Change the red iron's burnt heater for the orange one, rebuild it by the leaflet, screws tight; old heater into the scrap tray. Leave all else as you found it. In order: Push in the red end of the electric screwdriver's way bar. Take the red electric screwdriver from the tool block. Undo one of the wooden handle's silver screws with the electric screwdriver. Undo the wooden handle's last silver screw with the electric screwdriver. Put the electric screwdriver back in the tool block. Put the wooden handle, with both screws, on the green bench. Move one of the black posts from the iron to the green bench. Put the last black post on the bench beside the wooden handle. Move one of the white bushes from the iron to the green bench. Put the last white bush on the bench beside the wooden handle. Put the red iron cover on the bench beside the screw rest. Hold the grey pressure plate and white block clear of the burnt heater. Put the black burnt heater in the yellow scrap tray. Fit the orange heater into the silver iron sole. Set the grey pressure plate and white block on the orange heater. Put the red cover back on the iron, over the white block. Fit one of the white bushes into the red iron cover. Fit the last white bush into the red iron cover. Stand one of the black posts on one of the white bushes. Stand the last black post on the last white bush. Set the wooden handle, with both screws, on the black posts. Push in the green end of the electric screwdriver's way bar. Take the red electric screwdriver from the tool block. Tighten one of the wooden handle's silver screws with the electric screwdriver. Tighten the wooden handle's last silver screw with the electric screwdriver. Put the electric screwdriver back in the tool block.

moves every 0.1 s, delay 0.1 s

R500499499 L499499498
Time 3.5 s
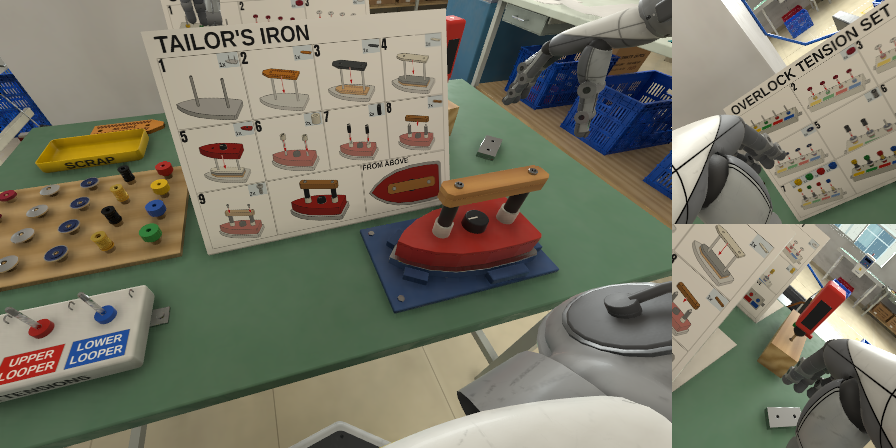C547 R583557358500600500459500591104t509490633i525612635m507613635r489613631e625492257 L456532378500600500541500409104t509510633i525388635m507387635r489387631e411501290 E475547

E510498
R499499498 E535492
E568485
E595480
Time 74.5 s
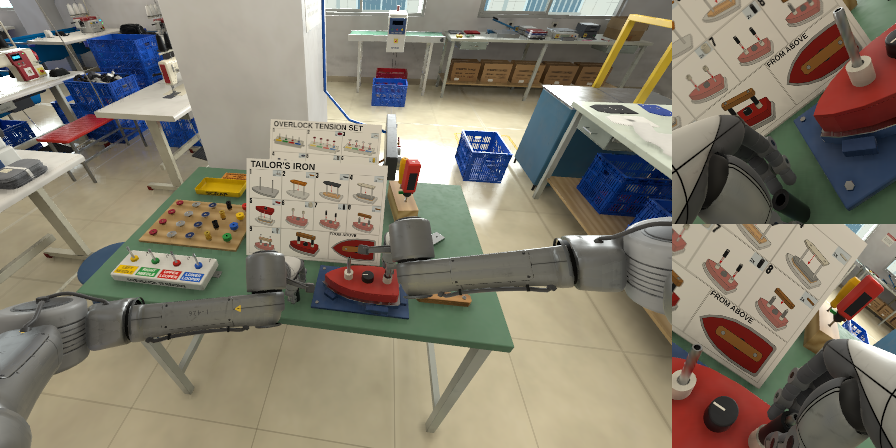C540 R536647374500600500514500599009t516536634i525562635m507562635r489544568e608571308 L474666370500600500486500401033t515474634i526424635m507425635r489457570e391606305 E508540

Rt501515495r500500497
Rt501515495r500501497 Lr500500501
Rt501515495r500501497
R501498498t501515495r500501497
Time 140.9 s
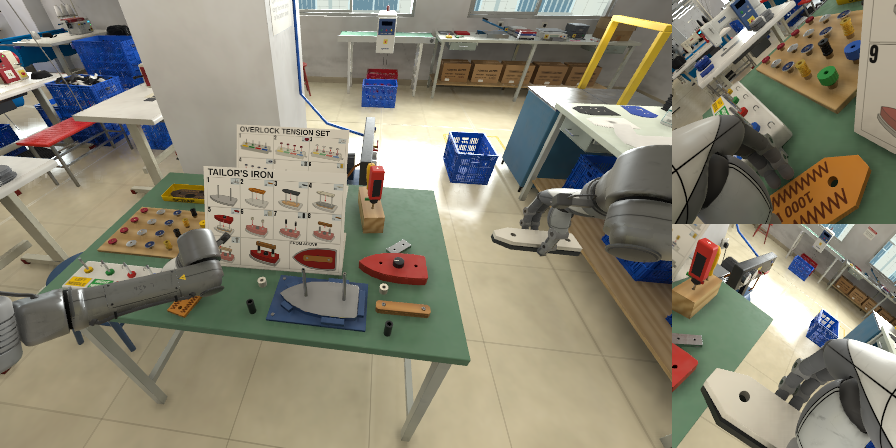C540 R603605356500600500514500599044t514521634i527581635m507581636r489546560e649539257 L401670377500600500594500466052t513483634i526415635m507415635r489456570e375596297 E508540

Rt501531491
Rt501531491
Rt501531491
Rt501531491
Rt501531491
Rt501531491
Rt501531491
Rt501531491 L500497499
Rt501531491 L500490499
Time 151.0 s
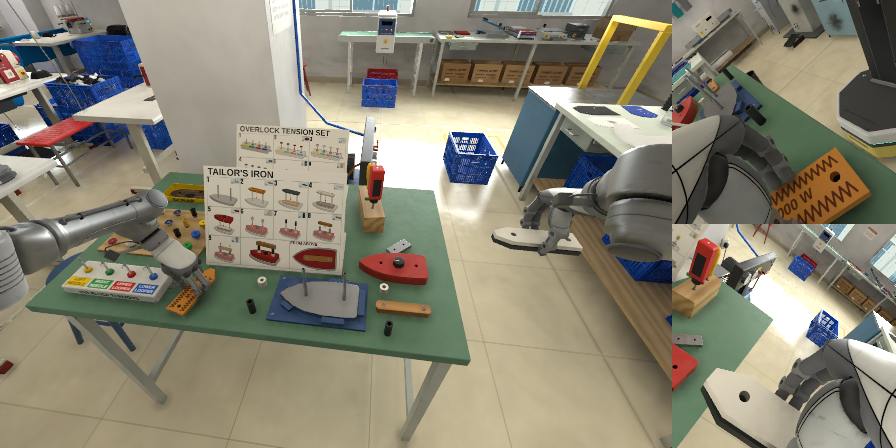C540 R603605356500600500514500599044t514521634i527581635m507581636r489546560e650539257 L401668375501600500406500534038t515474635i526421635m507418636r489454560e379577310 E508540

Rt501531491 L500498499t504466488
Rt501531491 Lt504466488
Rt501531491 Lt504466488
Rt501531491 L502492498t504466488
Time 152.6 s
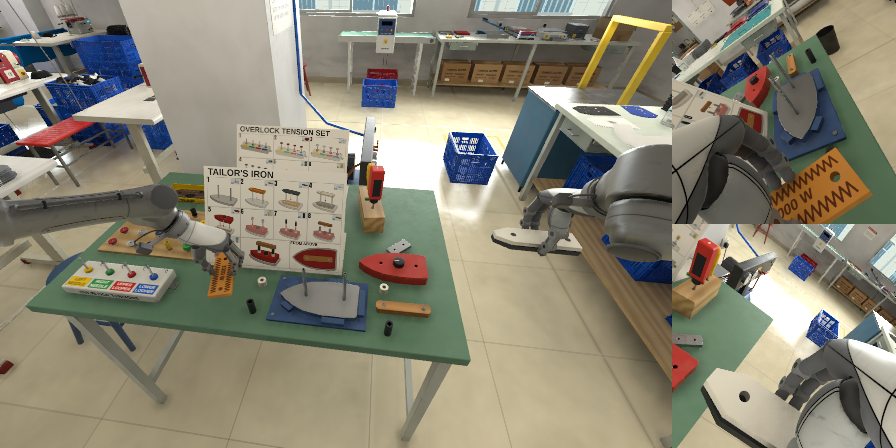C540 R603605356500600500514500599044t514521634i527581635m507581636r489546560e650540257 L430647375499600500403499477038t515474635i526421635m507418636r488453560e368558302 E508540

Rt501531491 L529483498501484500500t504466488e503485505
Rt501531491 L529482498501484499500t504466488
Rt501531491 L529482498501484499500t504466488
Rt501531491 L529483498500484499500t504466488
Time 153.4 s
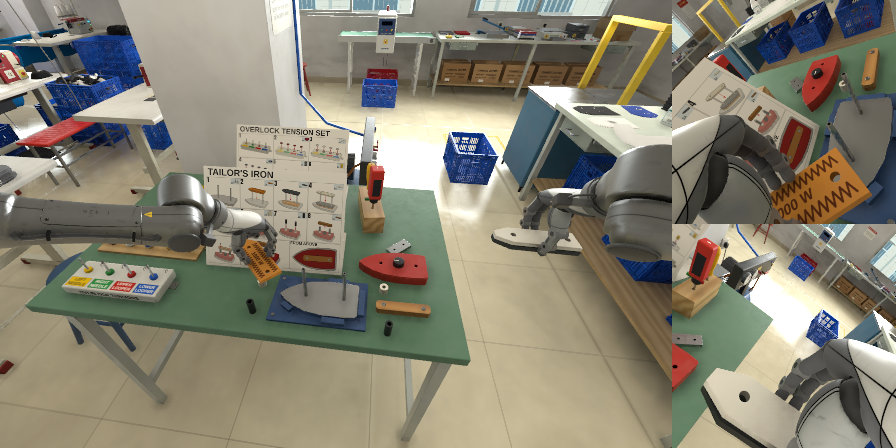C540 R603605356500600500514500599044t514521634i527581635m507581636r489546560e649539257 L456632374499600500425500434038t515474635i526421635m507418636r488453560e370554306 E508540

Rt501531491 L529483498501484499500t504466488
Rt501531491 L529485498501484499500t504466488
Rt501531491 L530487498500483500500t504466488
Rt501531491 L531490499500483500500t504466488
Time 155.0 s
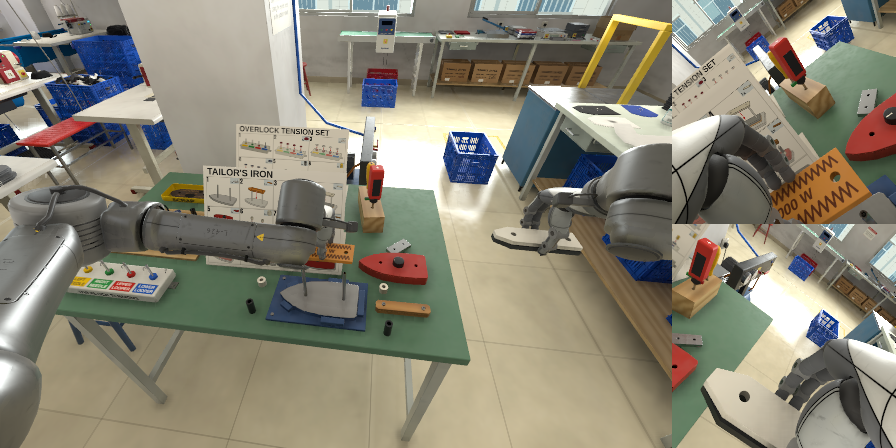C540 R603605356500600500514500599044t514521634i527581635m507581636r489546560e649539257 L494627373500600501486501401038t515474635i526421635m507418636r488453560e403572328 E508540

Rt501531491 Lt504466488
Rt501531491 L498503495t504466488
Rt501531491 L497510489t504466488
Rt501531491 L497514486500499501500t504466488e500509498
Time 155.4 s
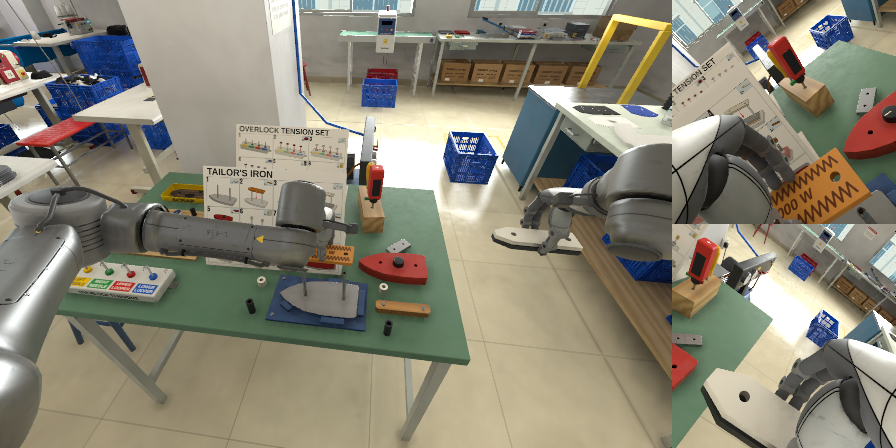C540 R603605356500600500514500599044t514521634i527581635m507581636r489546560e649539257 L494628372500600501486501401038t515474635i526421635m507418636r488453560e402572328 E508540

Rt501531491 L497515486t504466488e503508499
Rt501531491 L498514490t504466488
Rt501531491 L498513495t504466488
Rt501531491 L499509499t504466488
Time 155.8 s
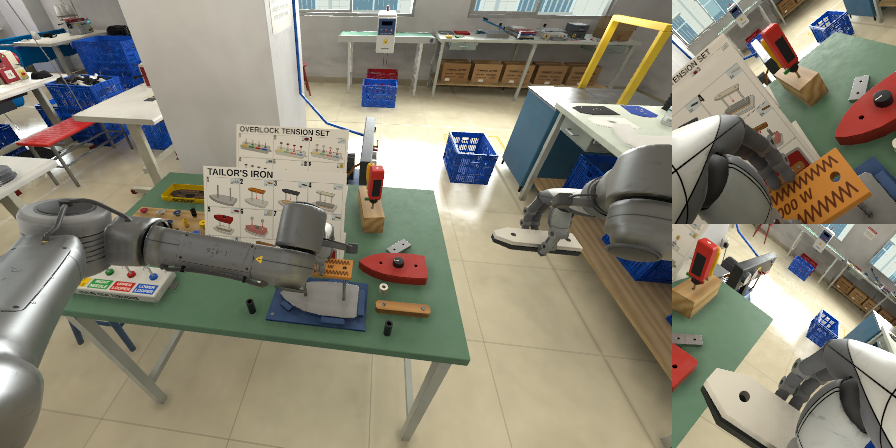C540 R603605356500600500514500599044t514521634i527581635m507581636r489546560e649539257 L494635368499600501487501401038t515474635i526421635m507418636r488453560e402576327 E508540

Rt501531491 L499507499t504466488
Rt501531491 L499504499t504466488
Rt501531491 Lt504466488
Rt501531491 Lt504466488
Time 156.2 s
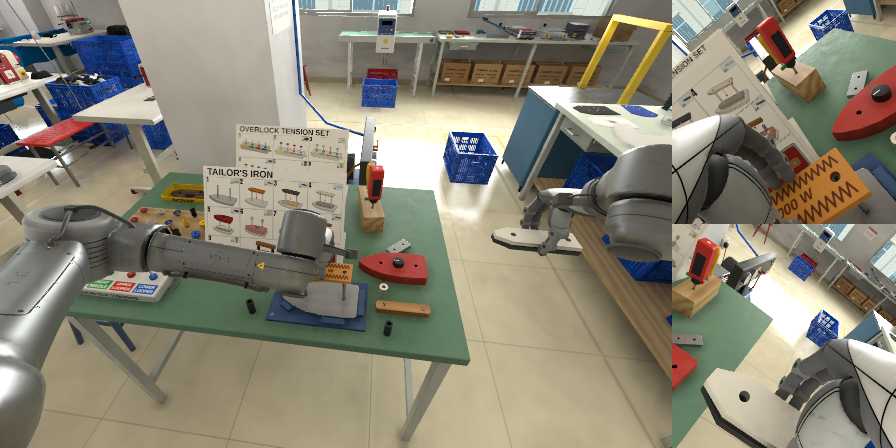C540 R603605356500600500514500599044t514521634i527581635m507581636r489546560e649539257 L494638368499600501487500401038t515474635i526421635m507418636r488453560e403579327 E508540

Rt501531491 Lt504466488
Rt501531491 Lt504466488
Rt501531491 Lt504466488
Rt501531491 Lt504466488
Rt501531491 L498499499t504466488
Rt500531491 Lt504466488
Rt500531491 Lt504466488
Rt501531491 Lt504466488
Rt501531491 Lt504466488
Rt500531491 L498500499t504466488
Rt500531491i498484497 L498509499t504466488
Rt500531491 L498518498t504466488
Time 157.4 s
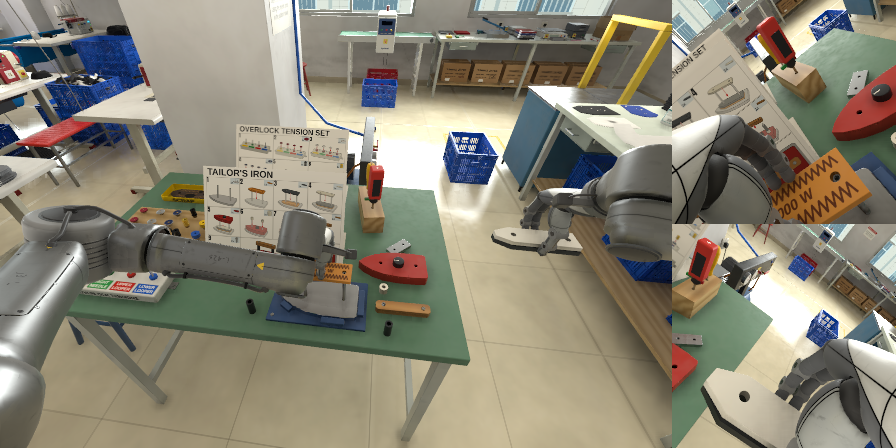C540 R603605356500600500514500599044t514521634i527581635m507581636r489546560e649539257 L493638368499600501487500401038t515474635i526421635m507418636r488453560e402579326 E508540

Rt500531491 L498524498t504466488
Rt500531491 L499525499t504466488e504514497
Rt500531491 L499526499t504466488e505514497
Rt500531491 L498526499t504466488e504515496
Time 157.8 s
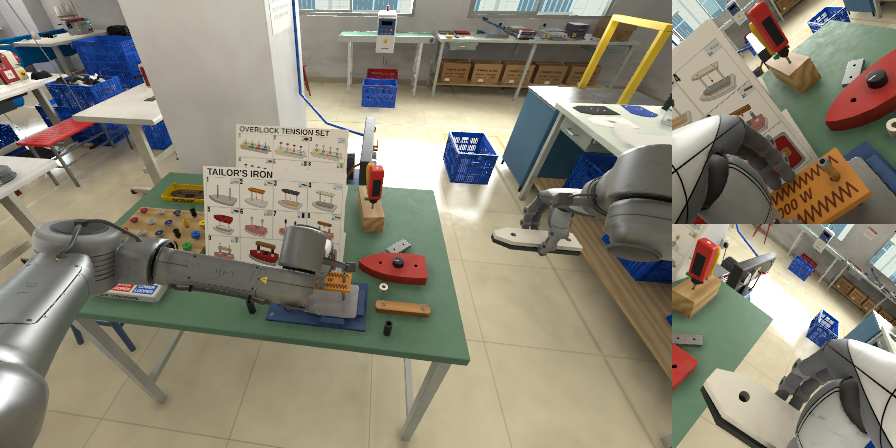C540 R603605356500600500514500599044t514520634i526581636m507581636r489546560e649539257 L493650368499600500487500401038t515474635i526421635m507418636r488453560e404586325 E508540

Rt500531491 L498525499t504466488e504515496
Rt500531491 L499524498t504466488e505514496
Rt500531491 L499519498t504466488
Rt500531491 L498513499t504467488m499516495
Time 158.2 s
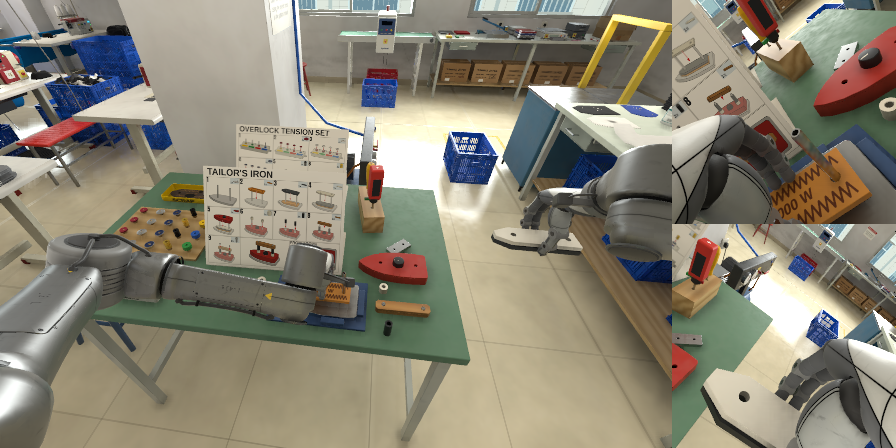C540 R603605356500600500514500599044t514520634i526581636m507581636r489546560e649539257 L493660368499600500487500401038t515474635i526421635m507418636r488453560e405591323 E508540

Rt500531491 Lt502478493i499508498m499511497r501502503
Rt500531491 Lt500497498i499500500m500502499r501501505
Rt500531491 Lt498509499i500495500m500497499r500502509
Rt500531491 Lt498511500i500494500m500497500r500501506
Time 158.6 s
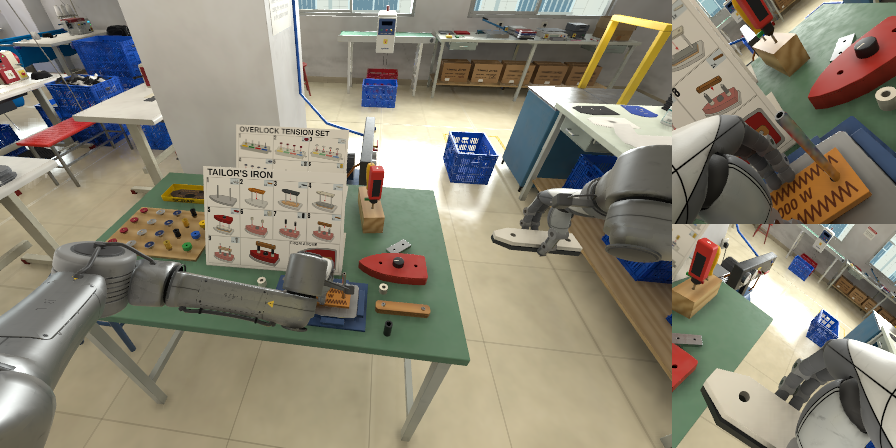C540 R603605356500600500514500599044t514520634i526581636m507581636r489546560e649540257 L493664368499600501487500401038t515474634i526420635m507418636r489455563e405594322 E508540

Rt500531491 L499499499r500501505
Rt500531491 Lt499504500r500501503
Rt500531491
Rt500531491
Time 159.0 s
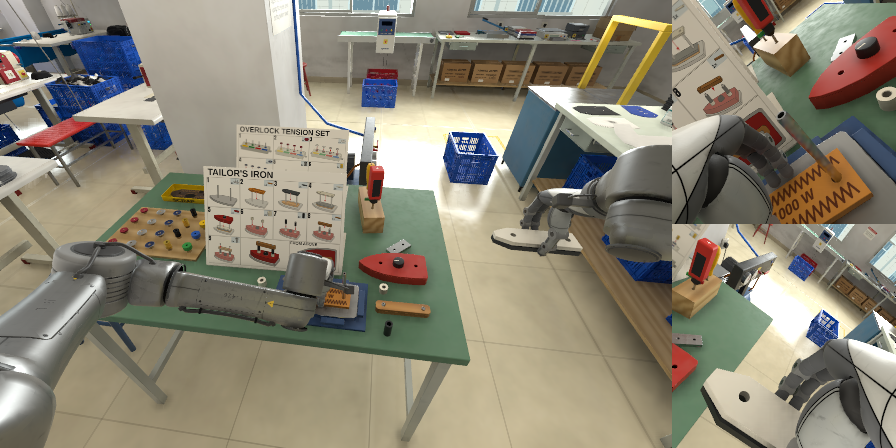C540 R603605356500600500514500599044t514520634i526581636m507581636r489546560e649540257 L493664368499600501487500401053t513484634i526415635m507415636r489457571e405594322 E508540

Rt500531491
Rt500531491 Lt500499500
Rt500531491
R496497499t500531491
R487499500t500531491
R475502502t500531491 L499497499
R462505505t500531491 L498491499
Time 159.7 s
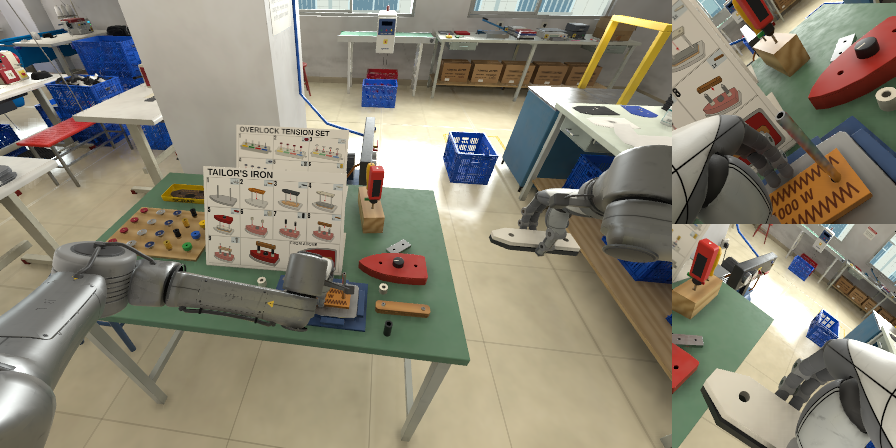C540 R601605357500600500514500599044t514520634i526581636m507581636r489546560e649540259 L493663368499600501487501401052t513483634i526415635m507415636r489457571e405594322 E508540

R454507506t500531491 L498482499
R448508506t500531491e481515540 L499472499
R446509506t500531491e477515542 L499463499e498477509
R446509506t500531491e474515542 L499455499e497473509
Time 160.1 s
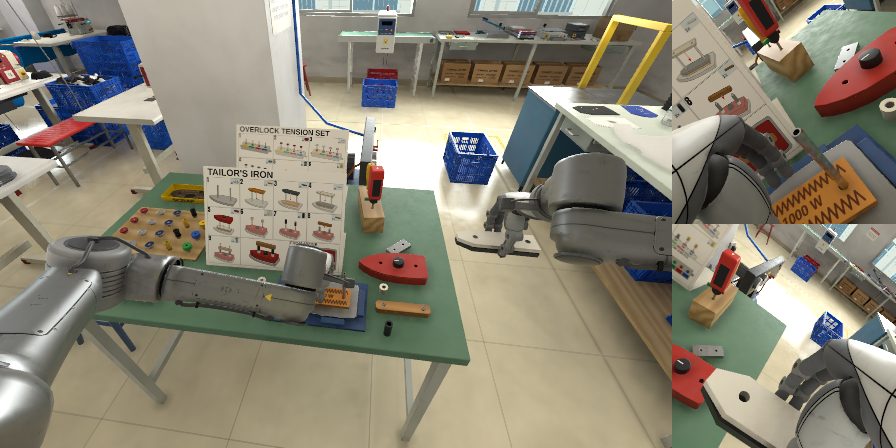C540 R580610360500600500515500599044t514520634i526581636m507581636r489546560e641547276 L493654368499600501487501401052t513483634i526415635m507415636r489457571e403587324 E508540

R446509506500499500500t500531491m500485495e471516542 L498452499t500498500i500502500m500503500e497472508
R445509506t500531491e467516541 L496458500t501495500i500505500m500506500e496475506
R446509506t500531491e465515539 L491469502e494479503
R446509507t500531491e462515537 L480482506t501496500i500505500m500504500
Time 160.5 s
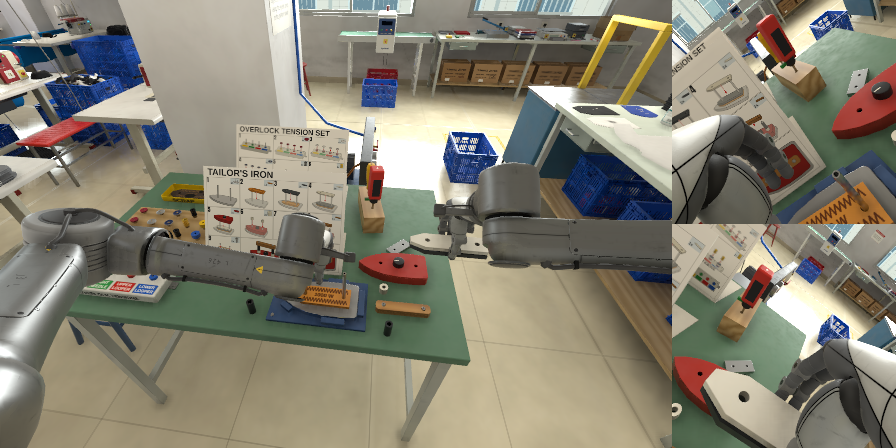C540 R560615363500600499514501599044t514520634i526581636m507581636r489546560e632552290 L493638368499600501487501401048t513481634i526417635m507418636r489457571e402579326 E508540

R446509506t500531491e459516535 L468491510i500501500m500502499
R446508506t500531491e459513531 L458497513t501488498i499506499m500507498r500500498
R446508506t500531491e456513529 L451499515t500499500i500502500m500501500r501500500
R447509506t500531491e453513527 L449502516t500494499i500504500m500503500r500500499
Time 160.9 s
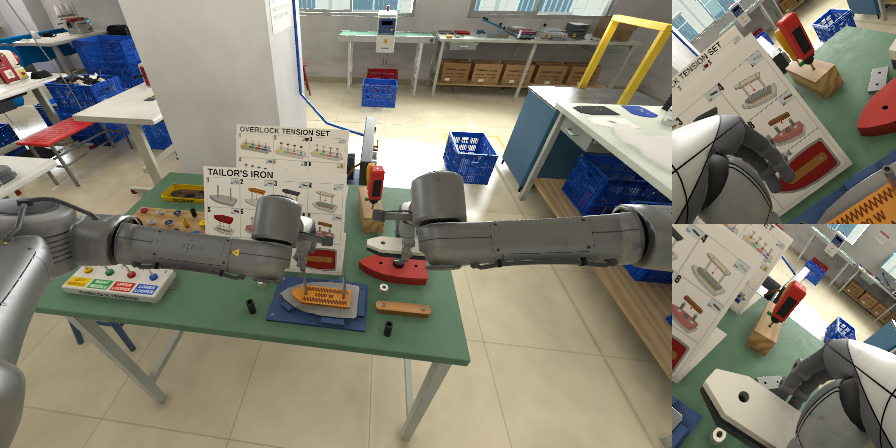C540 R534620367500600499514501599044t514520634i526581636m508581636r489546560e610560308 L478633373499600501487501401032t515472633i525423635m507425634r489457570e388571319 E508540

R448509506t500531491e454511523 L452506515500500499500t499504501i500499501m500497501r500500501
R448509506t500531491e452512520 L458515514
R449508506501499500500t501531491e451511517 L463525512i500498500
R453508506t501531491e455509513 L470531509500501500500
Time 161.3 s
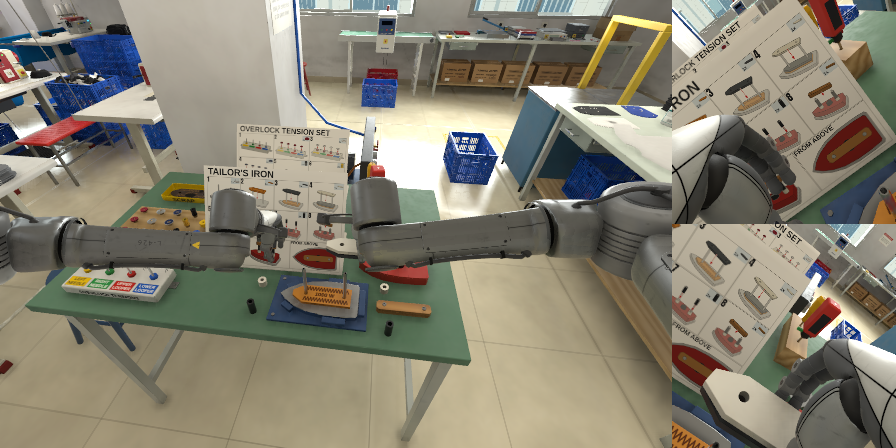C540 R514625370500600499514501599044t514520634i526581636m508581636r489546560e595564315 L460637380500600500487500401035t514474634i525423636m507423635r489457571e379569313 E508540

R459507505t501531491e460509509 L477532507t500501500
R470504503t501531491e469506506 L485526504
R482501501t501531491e481502503 L491517502
R493499499t501531491 L496507500
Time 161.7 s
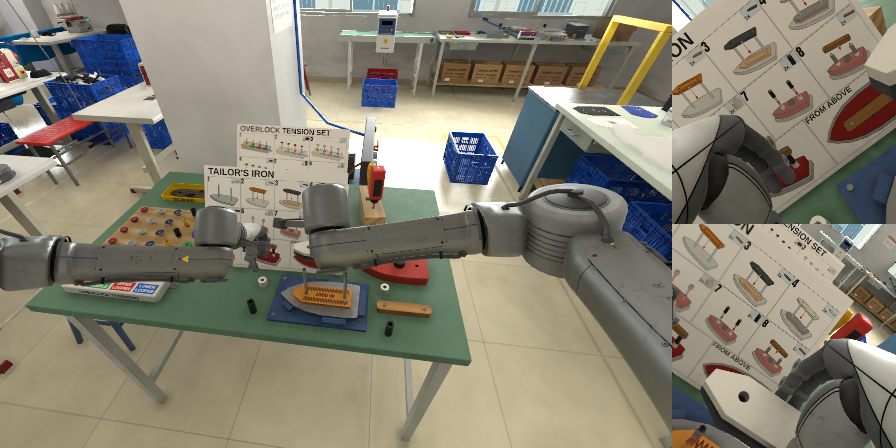C540 R496629373501600499513500599044t514520634i526581636m508581636r489546560e578567319 L450650384500600500486500401037t514476634i525422635m507422635r489457571e377573308 E508540

Rt501531491 L500501498
Rt501531491
R501497499t501531491
Rt501531491
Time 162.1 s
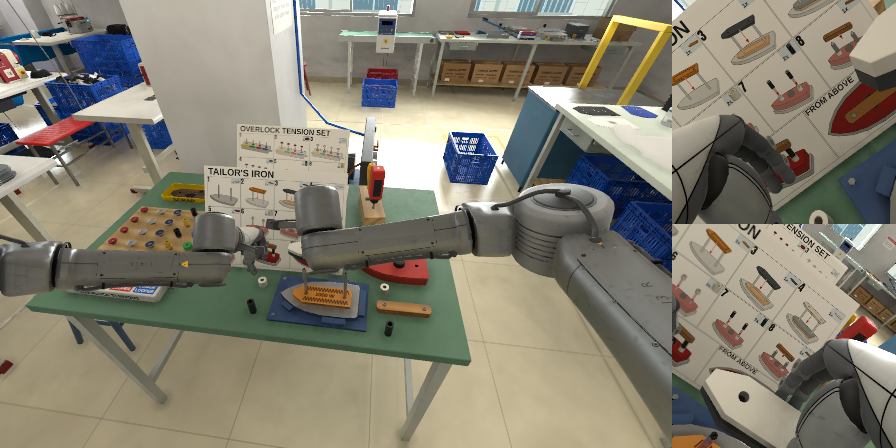C540 R494629373500600500513500599044t514520634i526581636m508581636r489546560e575567320 L448652384500600500486500401037t514476634i525422635m507422635r489457571e376575308 E508540

Rt501531491 L500499499
Rt501531491 L502498499
R502497499t501531491
Rt501531491
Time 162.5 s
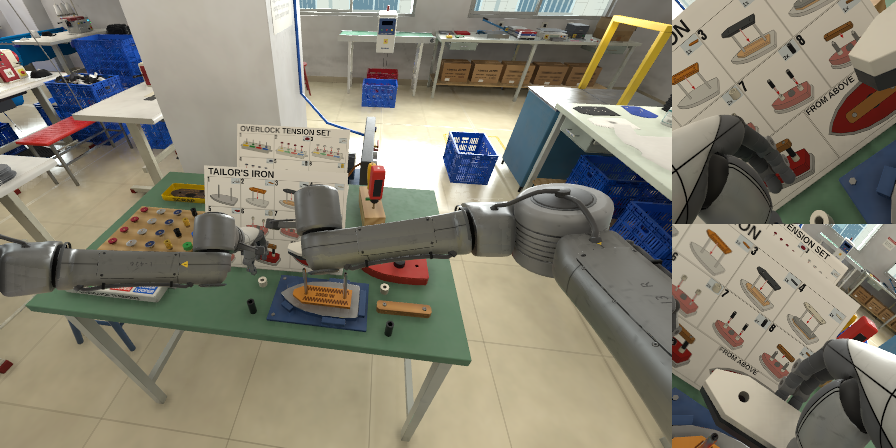C540 R494629373500600500513500599044t514520634i526581636m508581636r489546560e576567320 L449652384500600500486500401037t514476634i525422635m507422635r489457571e376575308 E508540

Rt501531491
R501497498t501531491 L501499498
Rt501531491
R501501495t501531491
R501508489500501500500t501531491
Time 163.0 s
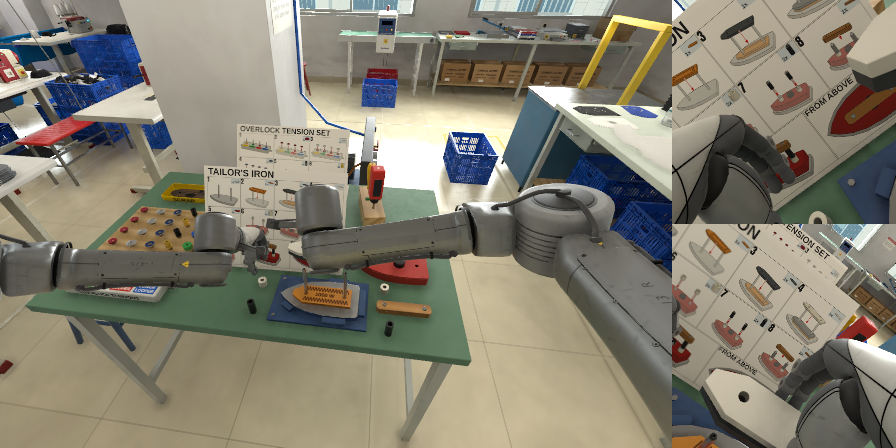C540 R494629373500600500513500599044t514520634i526581636m508581636r489546560e576568320 L449652384500600500486500401037t514476634i525422635m507422635r489457571e376575308 E508540

R500513486t501531491
R500514487500501500500t501531491
R500512491t501531491
R501510495t501531491
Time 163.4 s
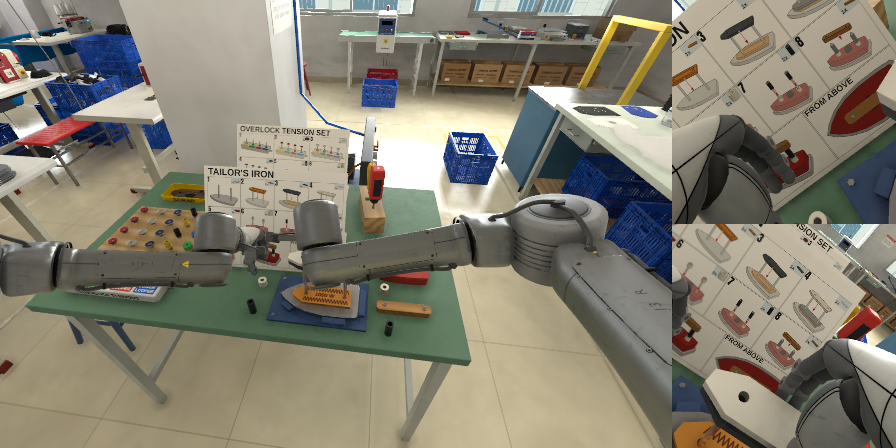C540 R494635369500600500514500599044t514520634i526581636m508581636r489546560e576572319 L449652384500600500486500401037t514476634i525422635m507422635r489457571e376575308 E508540

R501508498t501531491
R501506499t501531491
R501503499t501531491
Rt502531491
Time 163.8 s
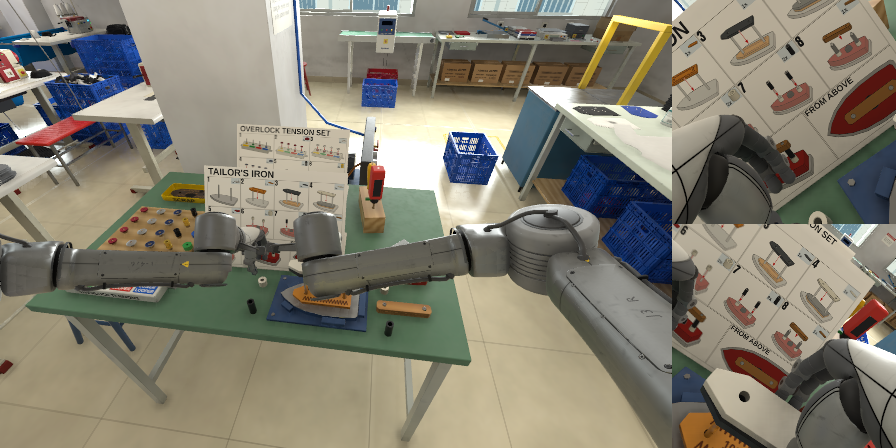C540 R494640368501600500514500599044t514520634i526581636m508581636r489546560e575575318 L449652384500600500486500401037t514476634i525422635m507422635r489457571e376575308 E508540

Rt502531491
Rt502531491
Rt502531491
Rt502531491 L501504499
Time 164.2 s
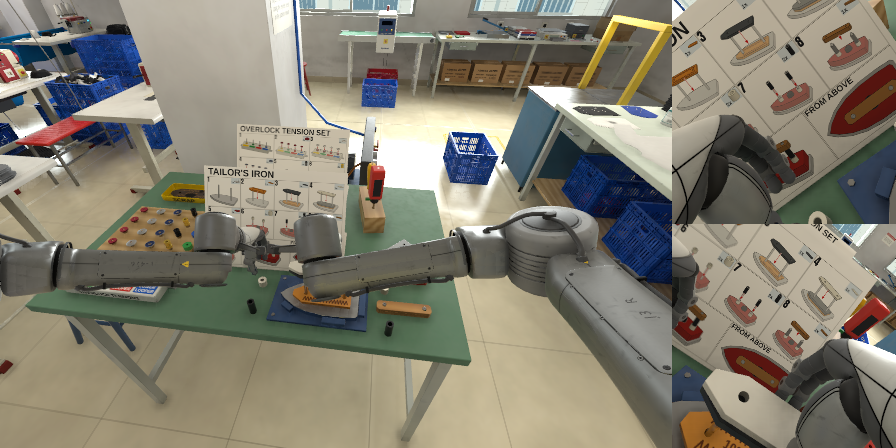C540 R494641368500600500514500599044t514520634i526581636m508581636r489546560e575575318 L449652384500600500486500401037t514476634i525422635m507422635r489457571e376575308 E508540

Rt502531491 L501512499
Rt502531491 L501521498
Rt502531491 L500528498
Rt502531491 L500528498
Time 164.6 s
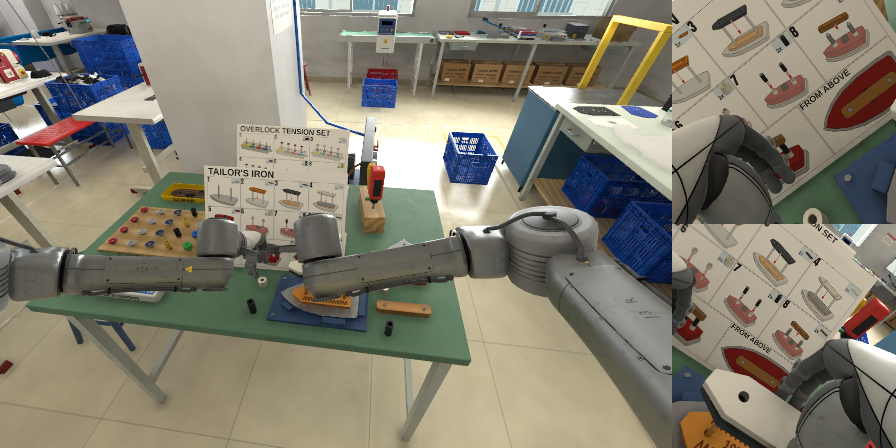C540 R494641368500600500514500599044t514520634i526581636m508581636r489546560e575575318 L449660384500600500486500401037t514476634i525422635m507422635r489457571e378581308 E508540

Rt502531491 L501524498
Rt502531491 L501518498t501496500i500503500m500504500
Rt502531491 L501513498t501495500i500505500m500505500
Rt502531491 L501507499m500505500
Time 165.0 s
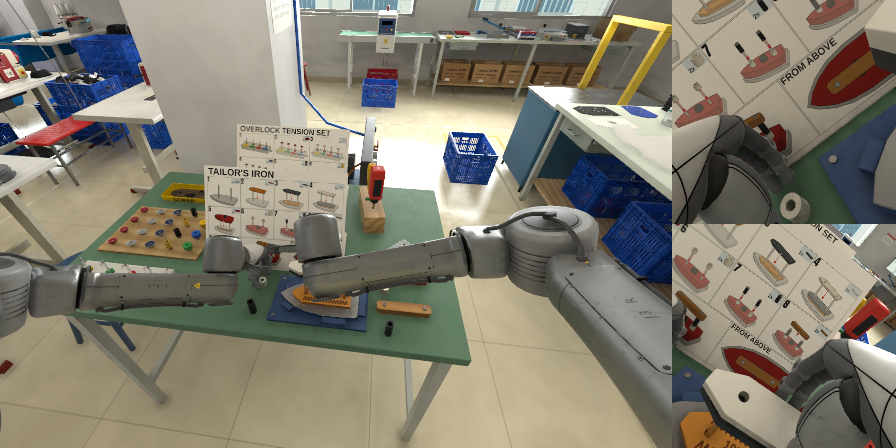C540 R494641368500600500514500599044t514520634i526581636m508581636r489546560e575575318 L449669384500600500486500401036t514475634i525423635m507423635r489457571e380586307 E508540

Rt502531491 Lt501496500i500505500m500505500
Rt502531491 Li500505500m500505500
Rt502531491 Lt501497500i500505500m500505500
R501502498t502531491e498501500 Lt501497500i500505500m500505500
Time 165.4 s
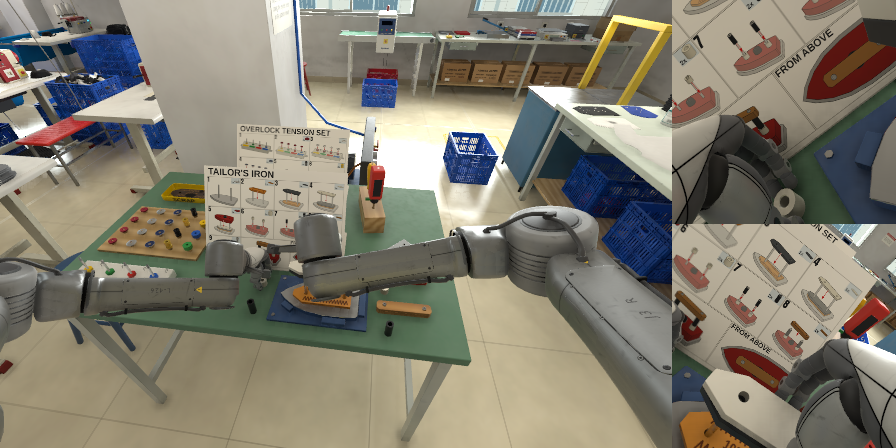C540 R494641368500600500514500599044t514520634i526581636m508581636r489546560e575575318 L449671384500600500486500401023t515470634i525430635m507431635r489457571e380588307 E508540

R501511499t502531491e497506499 Lt501496500i500505500m500505500
R501518499t502531491e496511498 Lt500501500i500505500m500500499
R501521498t502531491e496514497 Lt500499500i500501500m500502499
R501522498t502531491e495515496 L500493498t501486496i499505498m500507497r500500498e501494504
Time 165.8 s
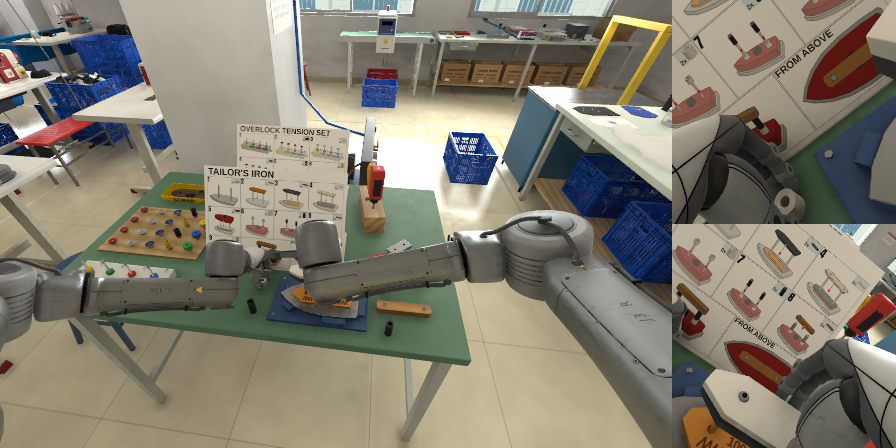C540 R494645368501600500514500599044t514520634i526581636m508581636r489546560e575578318 L449671384500600500486500401018t515469634i526435636m507434636r489457571e380588307 E508540

R501523498t502531491m498485495e495515496 L500484498t503475492i498509496m499512495r500500497
R501522498t502531491e495514496 L496475499t502477492r500500497
R501521498t502531491m499485495e495514496 L491469499t502478493i499510497r500500497
R501517499t502531491e495511497 L483465498t502479493r500500497
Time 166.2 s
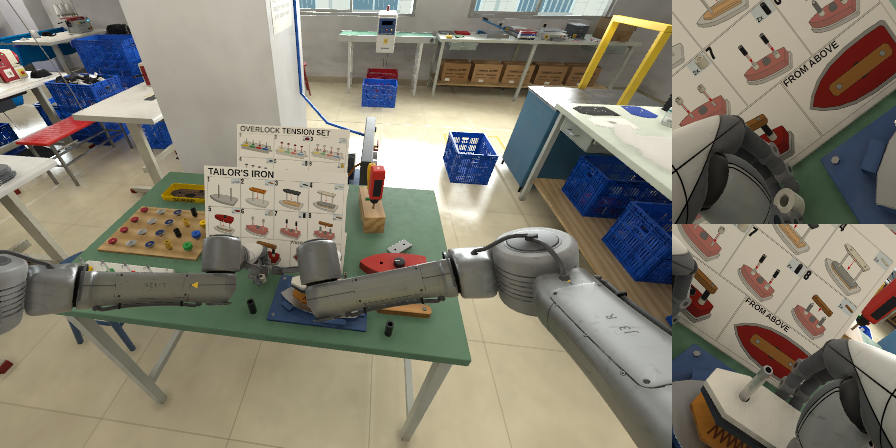C540 R494657368501600499514500599044t514520634i526581636m506581636r489546560e573584316 L448666384500600500486500401015t516466634i525435635m506435635r489457569e378583307 E508540

R501513499t502530492i498485497e496509497 L475462498t502478492i498511496m500512495r500500497
R501507499501501501500t501515497i499493499m500493498e498505498 L470461497t502475491i497512495m500514494r500500497
R501502498t500499500i501500500m499500500 L469460497t503472489i497513495m499515493r500499497
Ri500501500 L469460497t503470489i498514495m499516493r500499497
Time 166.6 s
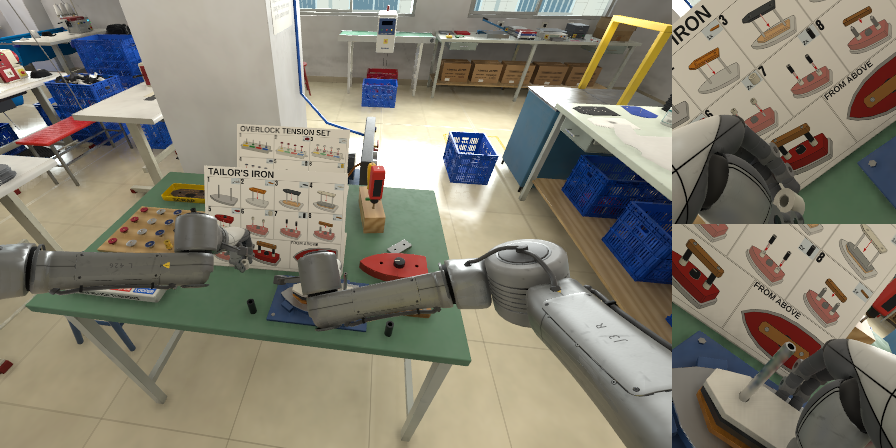C540 R494664368500600500515500599045t514520634i526581636m507581636r489546560e572588315 L436648384500600501486501401015t516466634i525436635m507435635r489456564e368566301 E508540

Rm500501500 L469460498t503470488
Rt500500499i500501500 L471462498t503470488r500499498
Rt500499500i500501500m500501500 L475466498t502478493i498509497m498512495
R501494499t499495500i500505500m500505500r500499501 L480473498499501500500t502479493r500499499
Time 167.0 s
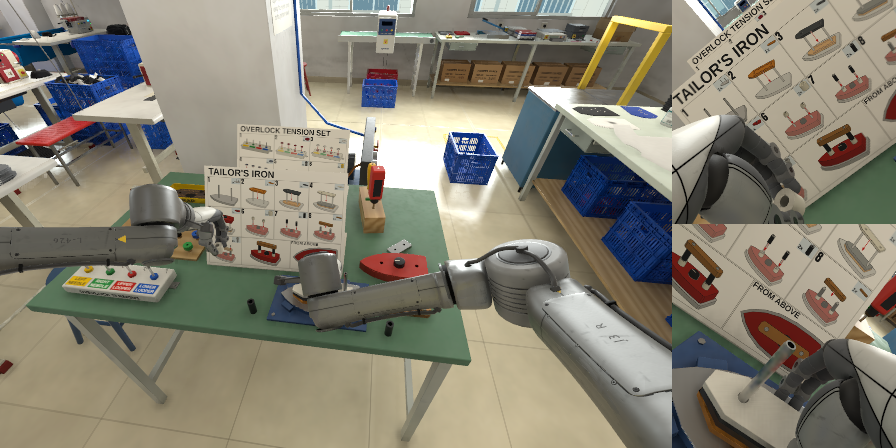C540 R494664368500600500515500599049t513518634i526583636m506583636r489546560e572588315 L423632383500600501486501401014t516466634i526437635m508435636r489455561e362553293 E508540

R501487499t499493500i499507499m500508499r500498505 L487481499t502479493r500498499
R501479499t499493500i499508500m500508500r500499507 L493489499t502479493
R501471499i500504500m500504500r500500507 L497495499t502479493
R501462499r500499506e504477507 Lt502479493
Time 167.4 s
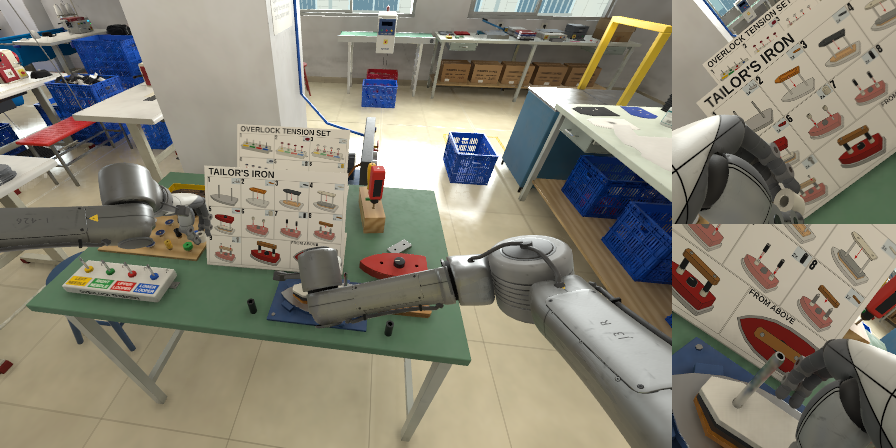C540 R494657369500600500515500599065t512511634i526591636m506592636r489545566e574584316 L418625383500600500485500401015t516466634i526436635m507435636r489453560e361549290 E508540

R501455498e503472508 Lt502479493
R501455499r500499502e503473507 Lt502479493
R503462500t500501500r500500501e503477505 Lt502479493
R510473504t501504500i500496500m500496500 Lt502479493m499512494
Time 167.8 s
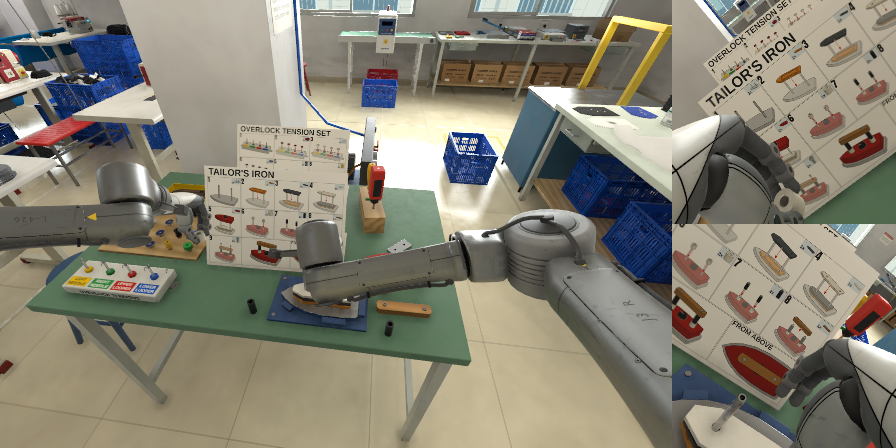C540 R494639368499600501515499599066t512509634i526591636m506592636r489543571e577573319 L417625383500600500485500401015t516466634i526436635m507435636r489453560e361548290 E508540

R518484507t501505500i500495500m500495500 Lt501479493
R528493513t501505500i500495500m500495500 Lt501479493
R537497518500499500500t501504500i500495500m500494500 Lt501479493
R544499520t501504500i500495500 Lt501479493
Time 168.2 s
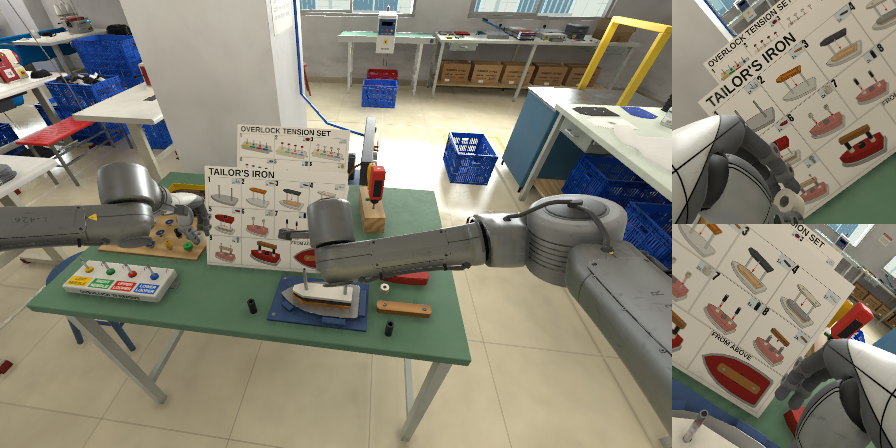C540 R503634373500600500515500599055t513515634i526586636m506587636r489544571e586570318 L417625383500600500485500401015t516466634i526436635m506435635r489453560e361549290 E508540

R547500521t501504500e530494492 Lt501479493
R547502522t500505500i499497500m500497499e527493492 L501498498t501479493
R547502522t501514498i499493499m500492498r500500497 Lt501479493
R547505522500499500500t500501500i500499500m500499500r500499500 Lt501479493
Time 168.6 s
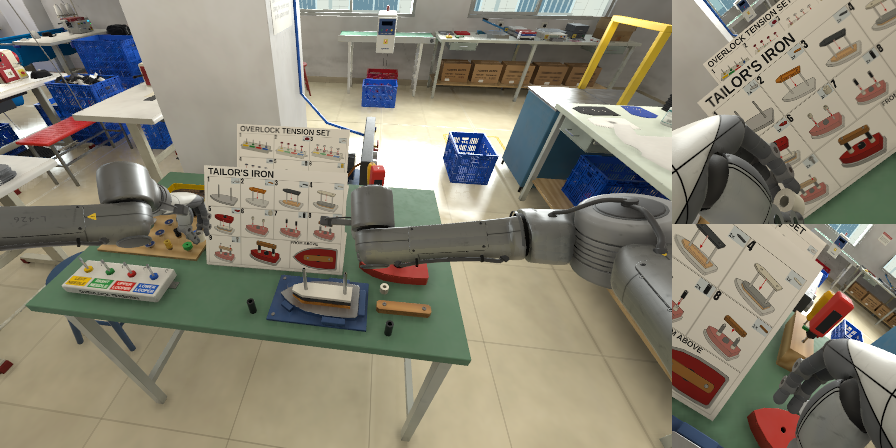C540 R523634383500600500514500599044t514521634i525581636m506581635r489544571e598567314 L417625383500600500485500401015t516466634i526436635m506435635r489453560e360548290 E508540

R545508522t499496501i500503500m501503501r500500501 Lt501479493
R542511520t499493501 Lt501479493
R537513517i500502500m500502500e511505493 Lt501479493
R529511513e506504496 Lt501479493
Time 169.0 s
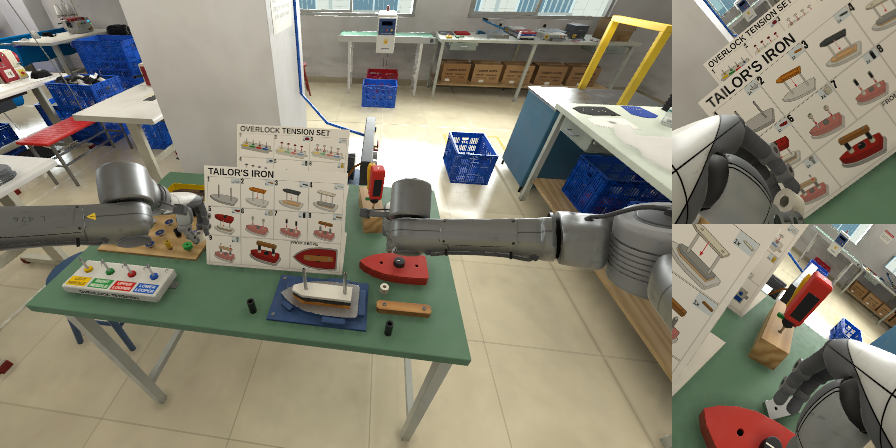C540 R541639392500600499513501599046t513520634i525582635m507582636r489544571e606569309 L417625383500600500485500401015t516466634i526436635m506435635r489453560e360548290 E508540

R521509508e504504497 Lt501479493
R512506504 Lt501479493
R506502501 Lt501479493
Lt501479493
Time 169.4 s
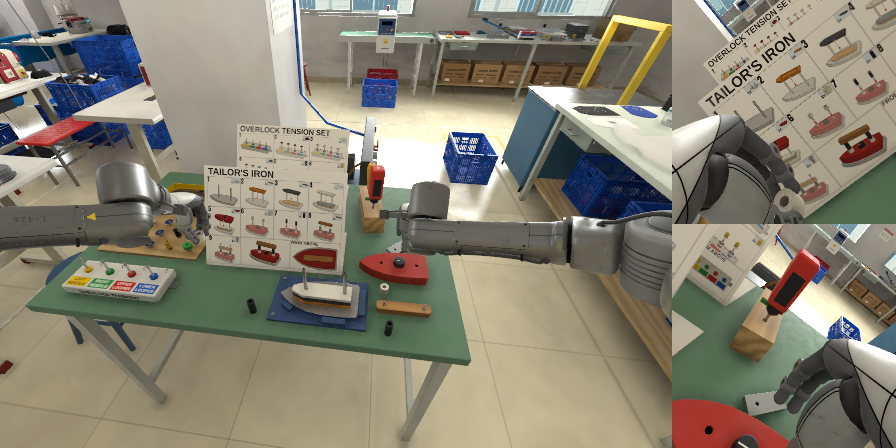C540 R549642396500600500513500599047t513519634i525582635m507582635r489544571e607570308 L417625383500600500485500401015t516466634i526436635m506435635r489453560e360548290 E508540

Lt500479493
Lt500479493
R500505498 Lt500479493
R500514498 Lt500479493
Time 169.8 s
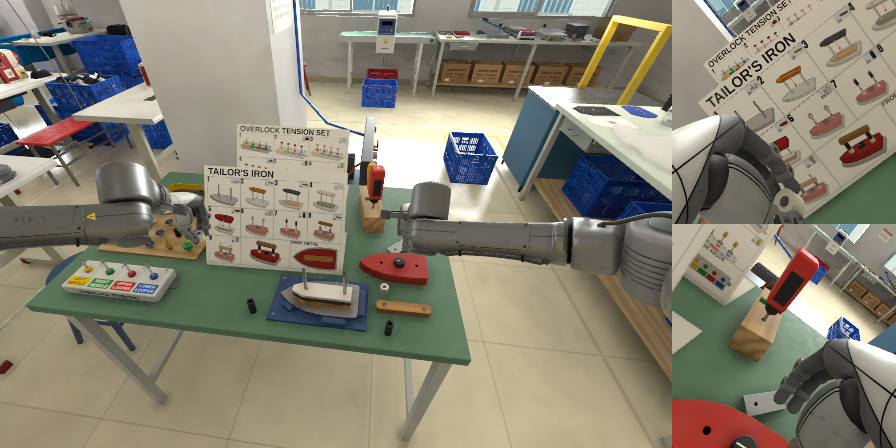C540 R549642396500600500513500599047t513519634i525582635m507582635r489544571e608570308 L417625383500600500485500401015t516466634i526436635m506435635r489453560e360548290 E508540

R501524499500499500500 Lt500479493
R501532500 Lt500479493
R500533499 Lt500479493
R501528498t500501500e491517499 Lt500479493
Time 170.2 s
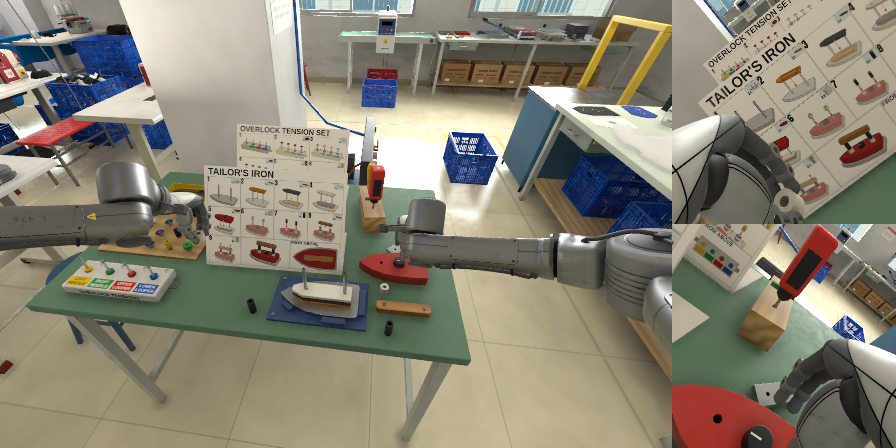C540 R549656396500600499513501599047t513519634i525582635m507582635r489544571e604579308 L417625383500600500485500401015t516466634i526436635m506435635r489453560e360548290 E508540

R500521498501499500500t501505500i500496500m500496500 Lt500479493
R501515498i500495500m500495500 Lt500479493
R501509498t501505500i500495500m500495500 Lt500479493
R501503499t501504500i500495500m500495500 Lt500479493
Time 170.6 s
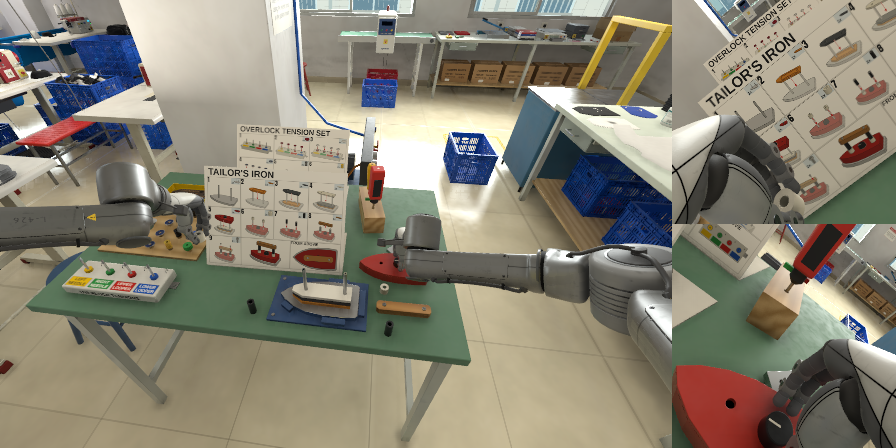C540 R549664396500600500512500599037t514524634i525577635m507578635r489544571e603583307 L417625383500600500485500401015t516466634i526436635m506435635r489453560e360549290 E508540

Rt501504500i500495500m500495500 Lt500479493
Rt501504500i500495500m500495500 Lt500479493
Rt501504500i500495500m500495500 Lt500479493
Rt500499500i500495500m500495500 Lt499479493
